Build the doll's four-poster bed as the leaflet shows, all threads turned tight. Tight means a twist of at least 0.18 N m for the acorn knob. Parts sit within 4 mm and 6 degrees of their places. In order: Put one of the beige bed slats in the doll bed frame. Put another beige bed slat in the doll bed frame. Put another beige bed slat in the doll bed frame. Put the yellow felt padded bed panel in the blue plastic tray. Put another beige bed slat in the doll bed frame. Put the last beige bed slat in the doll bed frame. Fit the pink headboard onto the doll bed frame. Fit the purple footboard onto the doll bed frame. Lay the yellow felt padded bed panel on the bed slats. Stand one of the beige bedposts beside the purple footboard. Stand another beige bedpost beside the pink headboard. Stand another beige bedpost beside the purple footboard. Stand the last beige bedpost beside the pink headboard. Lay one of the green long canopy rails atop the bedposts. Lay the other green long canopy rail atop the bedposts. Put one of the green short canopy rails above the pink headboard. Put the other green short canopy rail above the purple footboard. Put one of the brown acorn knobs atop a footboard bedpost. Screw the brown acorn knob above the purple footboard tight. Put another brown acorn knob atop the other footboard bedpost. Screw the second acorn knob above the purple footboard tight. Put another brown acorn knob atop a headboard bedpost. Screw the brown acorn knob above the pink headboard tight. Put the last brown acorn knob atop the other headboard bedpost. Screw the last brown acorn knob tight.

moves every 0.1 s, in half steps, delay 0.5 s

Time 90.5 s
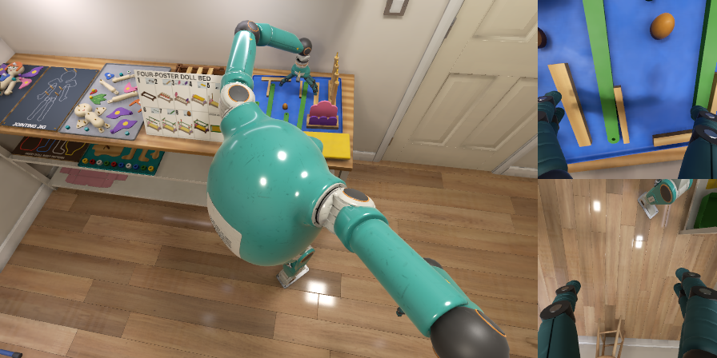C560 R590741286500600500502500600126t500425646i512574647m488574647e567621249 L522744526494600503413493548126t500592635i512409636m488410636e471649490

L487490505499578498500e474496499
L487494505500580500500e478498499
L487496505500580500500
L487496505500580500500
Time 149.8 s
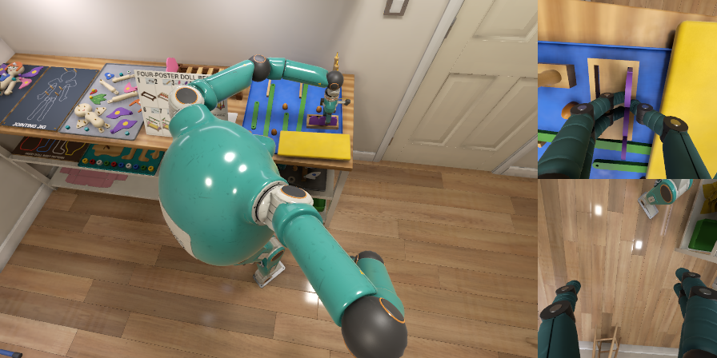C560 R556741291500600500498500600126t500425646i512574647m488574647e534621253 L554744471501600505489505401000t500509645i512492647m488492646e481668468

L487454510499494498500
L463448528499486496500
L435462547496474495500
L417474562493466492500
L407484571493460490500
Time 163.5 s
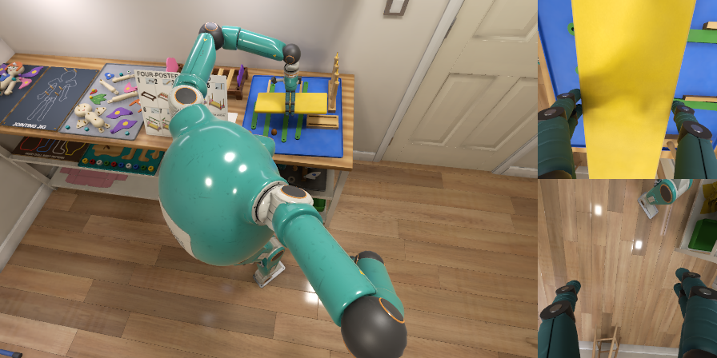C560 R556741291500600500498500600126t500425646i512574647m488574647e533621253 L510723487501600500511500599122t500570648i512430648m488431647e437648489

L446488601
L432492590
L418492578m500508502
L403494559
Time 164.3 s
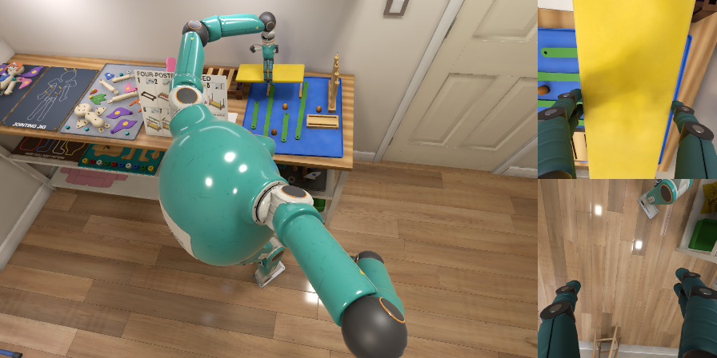C560 R556741291500600500498500600126t500425646i512574647m488574647e533621253 L484717530500600499512501599120t500569647i512431648m488432648e423647490

L389498533
L388500531
L387500529t500495501i500502500m500508502
L389498526
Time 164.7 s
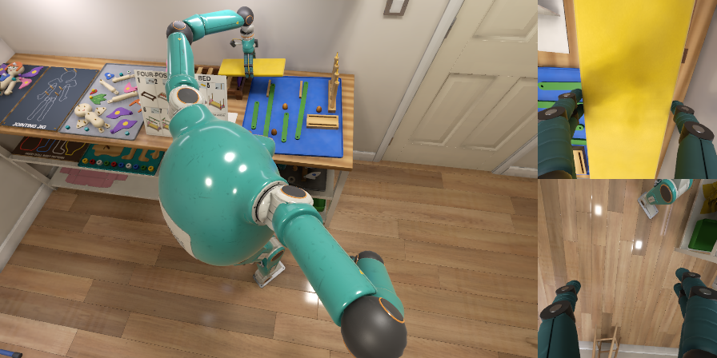C560 R556741291500600500498500600126t500425646i512574647m488574647e533621253 L457717540500600500513500599119t500569647i512432648m488433648e408645488

L388498524
L388506522
L393518521t500494501m500508501
L415542516i500502500
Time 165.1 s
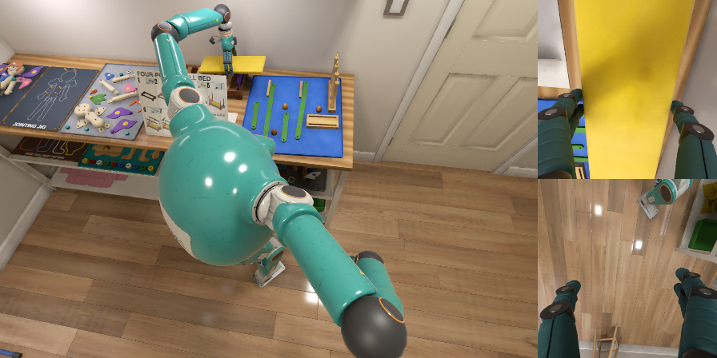C560 R556741291500600500498500600126t500425646i512574647m488574647e533621253 L436717546500600500513500599119t500569647i512432648m488433648e397643484

L443564512
L471570507
L489560504t500493501i500503500m500509502e513522508
L500534500
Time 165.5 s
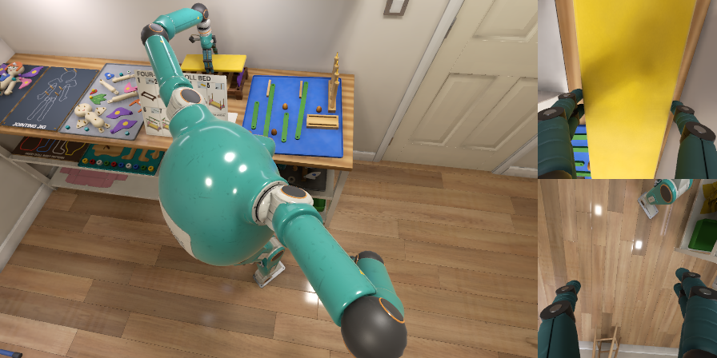C560 R556741291500600500498500600126t500425646i512574647m488574647e533621253 L412718550500600500513500599118t500569647i512433648m488434648e390643481

L502510499
hold
hold
L498510501t500493501i500503500m500510501
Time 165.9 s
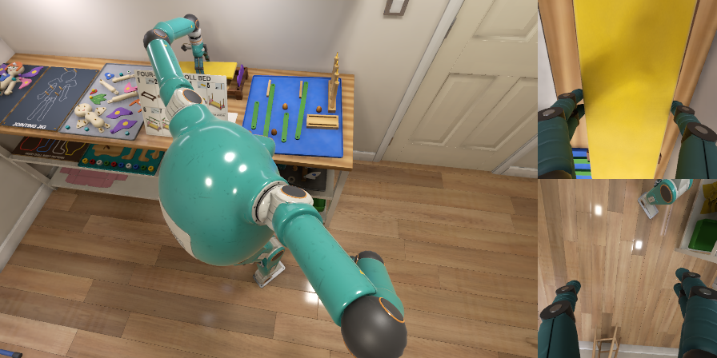C560 R556741291500600500498500600126t500425646i512574647m488574647e533621253 L403732552500600500513500599116t500568647i512434648m488435648e392649482

L499522503
L499526503
L499522503
L500514500t500491501i500504500m500509501
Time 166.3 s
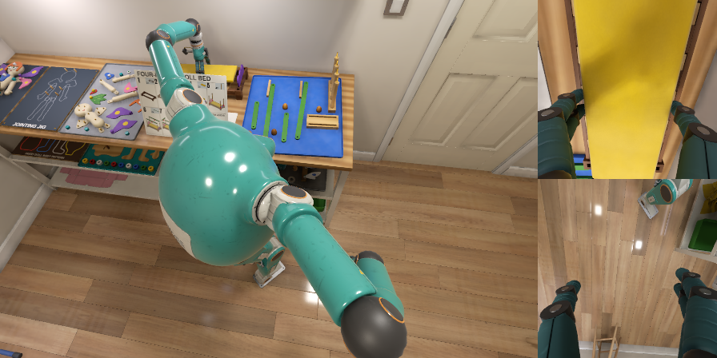C560 R556741291500600500498500600126t500425646i512574647m488574647e533621253 L403733552500600500513500599115t500567647i512435648m488435648e392649483

hold
hold
hold
Lt500494501i500502500m500507501
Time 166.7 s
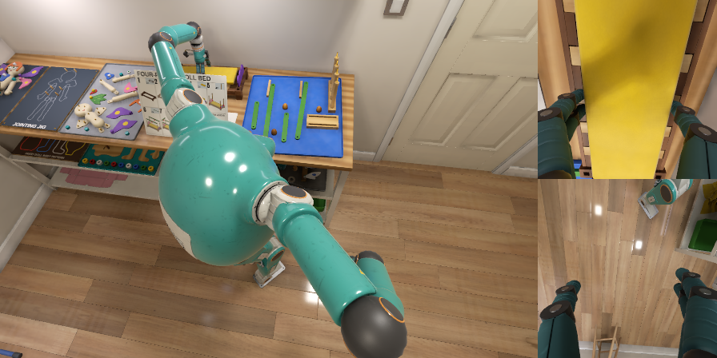C560 R556741291500600500498500600126t500425646i512574647m488574647e533621253 L403738552499600500513500599114t500567646i512436647m488437647e394652484

L500498500499500498500t500498500i500501500m500502500
L500496500t500501500i500499500m500499500
L500496500t500503500i500497500m500498500
L500496500t500504500i500496500m500496500
L500496500t500504500i500495500m500496500
L500496500t500509499i500489498m500488498
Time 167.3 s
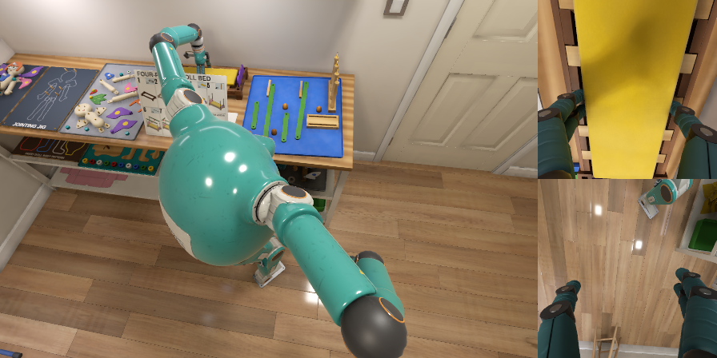C560 R556741291500600500498500600126t500425646i512574647m488574647e533621253 L403739552500600500513500599112t500566646i512436647m488437647e394653484

Lt500515494i500483494m500483494
L500498500t500513494i500486494m500485494
L500496500t500510495m500491495
L500492500t500504497
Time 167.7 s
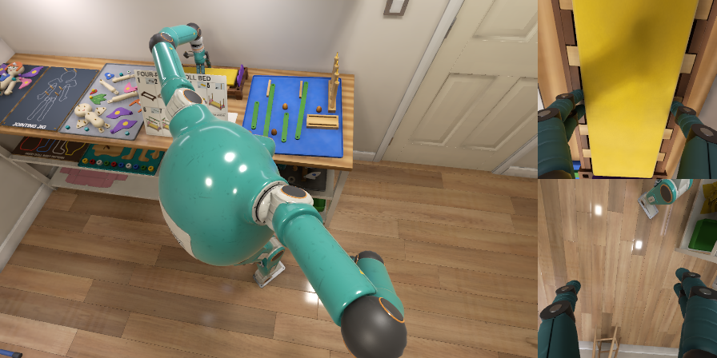C560 R556741291500600500498500600126t500425646i512574647m488574647e533621253 L403738552500600500513500599119t500569645i512433646m488433647e394652484

L500486500t500502499
L500474500
L500468500
L500476500
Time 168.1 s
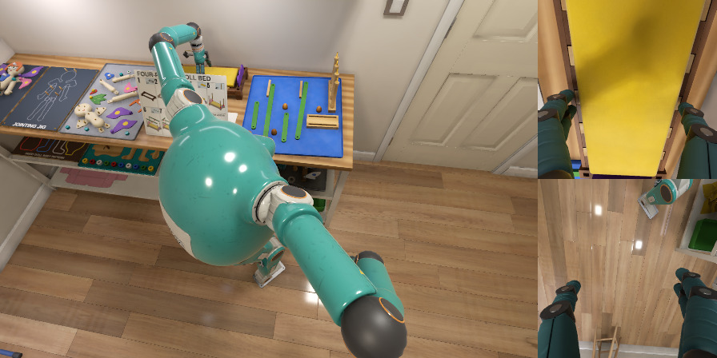C560 R556741291500600500498500600126t500425646i512574647m488574647e533621253 L403738552500600500513500599126t500583641i512417642m488418642e393652484

hold
hold
hold
hold
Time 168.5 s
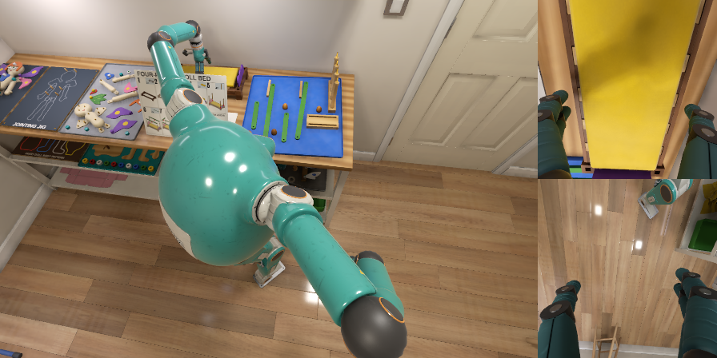C560 R556741291500600500498500600126t500425646i512574647m488574647e533621253 L403733552500600500513500599126t500586639i512415640m488415640e392649483

hold
Lt500498501i500501501m500501501
Lt500495503i500505503m500505503
Lt500491505i500508505m500509505
Lt500491506i500510506m500510506
Lt500493504i500507504
hold
Lm500502501
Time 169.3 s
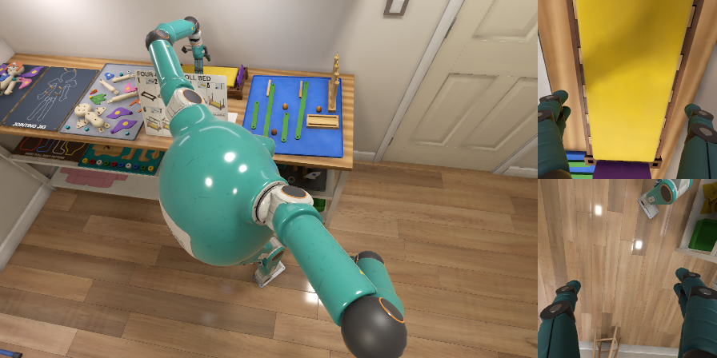C560 R556741291500600500498500600126t500425646i512574647m488574647e533621253 L403731552500600500513500599126t500585640i512416641m488416641e392649483

hold
L502498499t500496500i500505500m500504500
L518488497500494500500t500488500i500513500m500512500
L538474494500488500500t500488500
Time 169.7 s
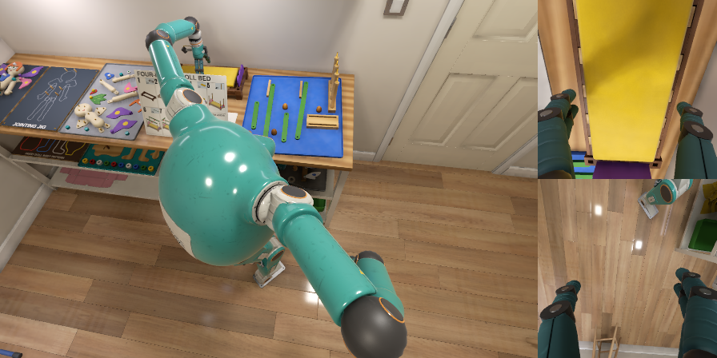C560 R556741291500600500498500600126t500425646i512574647m488574647e533621253 L403731552500600500513500599126t500576645i512425646m488425646e392649483

L567458492501478502500t500490500i500511500m500511500
L588448487501470502500t500493500i500511500m500510500
L590450487500470500500t500494500i500512500m500511500
L576458489500476500500t500494500i500512500m500511500
L544476493500486500500t500494500i500512500m500511500
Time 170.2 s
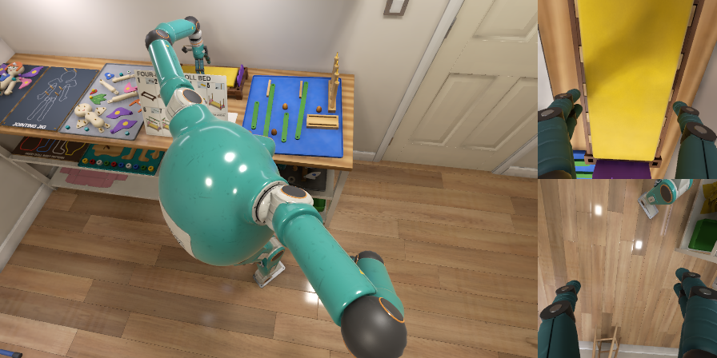C560 R556741291500600500498500600126t500425646i512574647m488574647e533621253 L406730552500600500510500599117t500568646i512434647m488434647e392647482

L514492498t500493500i500512500m500511500
Lt500492500i500512500m500511500
Lt500492500i500512500m500511500
Lt500491500i500512500m500512500
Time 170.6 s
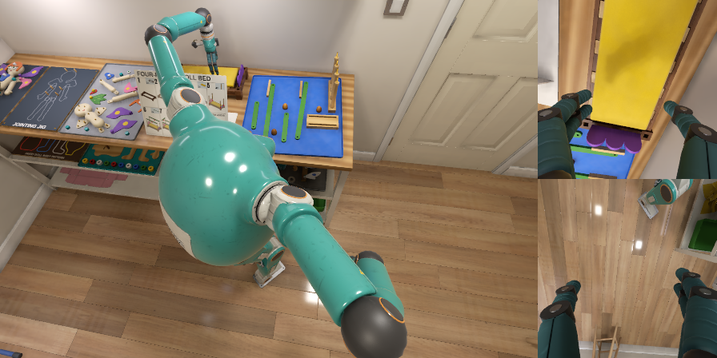C560 R556741291500600500498500600126t500425646i512574647m488574647e533621253 L425719549500600500488500599092t500557646i512449647m488448647e395643483

Lt500491500i500512500m500512500
Lt500491500i500511500m500512500 B500500497
Lt500489500i500505500m500506500 B501499487
Lt500488500i500504500m500506500 B503497470
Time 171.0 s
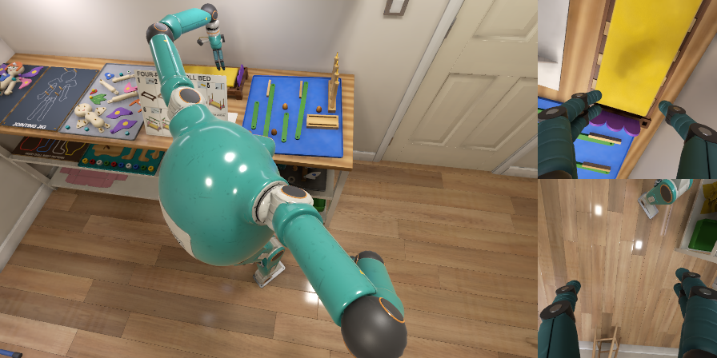C560 R556741291500600500498500600126t500425646i512574647m488574647e533621253 L427718549500600500486500599074t500550646i512461647m488459647e395643483

Lt500488500 B506495454
Lt500498499i500503499m500504499 B507493442
Lt500496499i500505499m500506499 B507492436
Li500501500m500501500 B507492434
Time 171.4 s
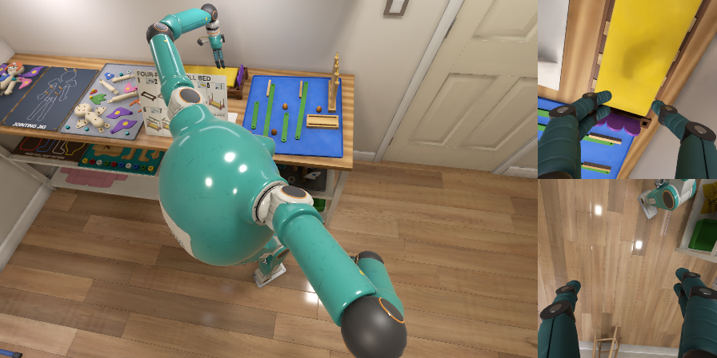C560 R555741290500600500500500600126t500425646i512574647m488574647e532621252 L430718549500600500488500599048t500539646i512475647m488473647e397643484

Lt500494499i500502500m500502499 B507493439
Lt500492498i500503499m500503499 B506495450
Lt500499500i500498500m500498500 B504496464
Lt500500501 B502498481
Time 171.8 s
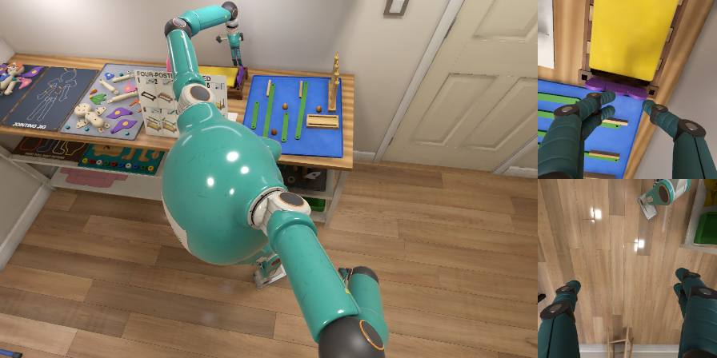C560 R548741277500600500513500599126t500425646i512574647m488574647e517621241 L460718551500600500502500600036t500530646i512477646m488476647e422643492

Li500497501m500497501
Lt500500501
hold
hold
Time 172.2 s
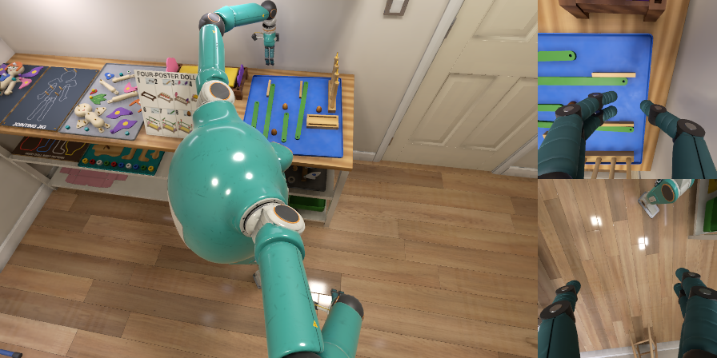C560 R537741262500600500530500595126t500425646i512574647m488574647e502621233 L497718548500600500519500598027t500524644i512480646m488479646e447643496

hold
L525492486500486500500
L552482473499470498500
L580474460499456498500
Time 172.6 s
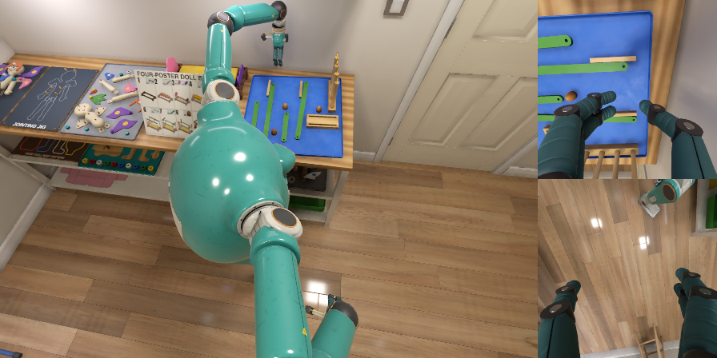C560 R535741261500600500532500595126t500425646i512574647m488574647e501621233 L500718547500600500520500598031t500525646i512477647m488477647e448643496

L596468451499446498500
L604464445497442500500
L604464445496440498500
L605464446496438498500
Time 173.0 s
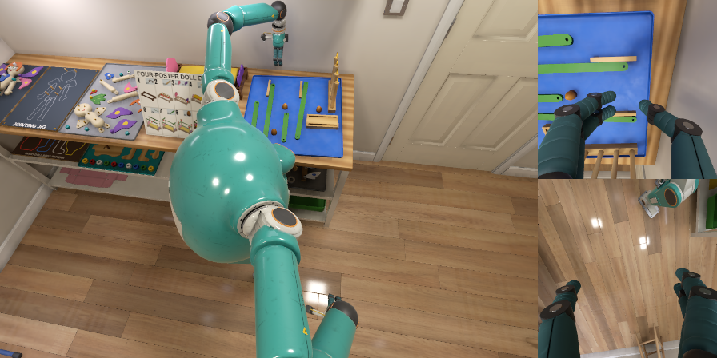C560 R535741261500600500532500595126t500425646i512574647m488574647e501621233 L504717545500600500513500599031t500525646i512477647m488476647e451643496

L605466446496438498500
L605466446497440500500
L603466447497440500500
L597470449496442498500
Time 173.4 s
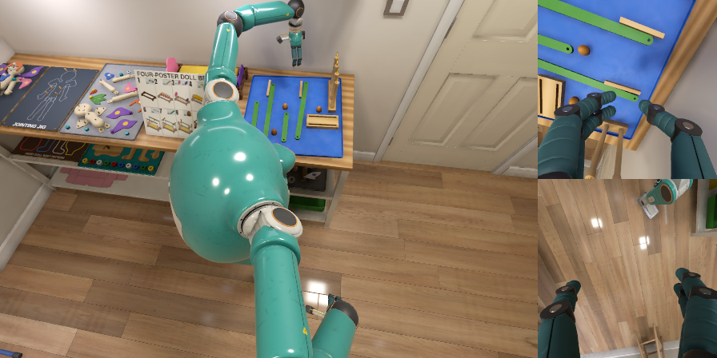C560 R535741261500600500532500595126t500425646i512574647m488574647e501621233 L528709533502600499468501595031t500525646i512477647m488476647e463643495

L588478454496448498500
L562496469497464500500
L537510482497480500500
L515510494499490498500
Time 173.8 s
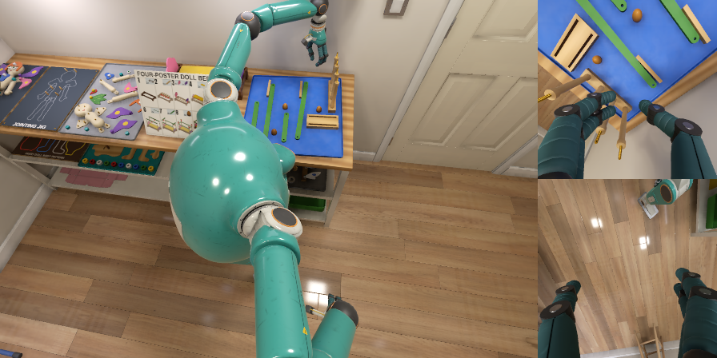C560 R535741261500600500532500595126t500425646i512574647m488574647e501621233 L548702523503600498434503575031t500525646i512477647m488476647e481643491

hold
hold
hold
hold
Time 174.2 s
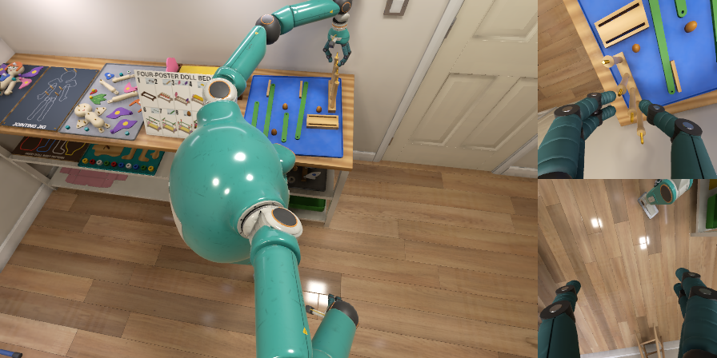C560 R535741261500600500532500595126t500425646i512574647m488574647e501621233 L564699514505600497413505550031t500525646i512477647m488476647e494644485

hold
L498502501
hold
hold
